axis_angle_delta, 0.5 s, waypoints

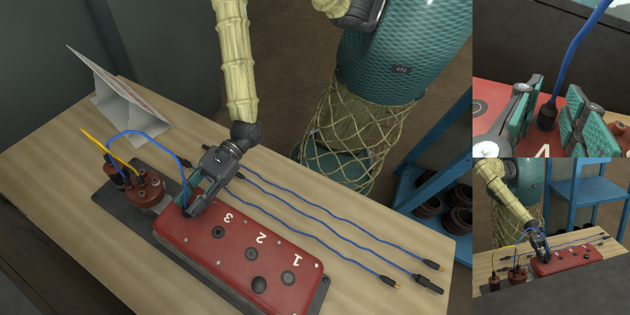R 917 -464 1022, 94 -28 -21, -29 -96 0, 32. Camera 1123 -275 1566, -55 -20 -81, -35 94 1

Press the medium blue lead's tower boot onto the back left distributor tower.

position: -3.2 0.8 0.3; rotation: -0.13 0.32 0.94 4.6
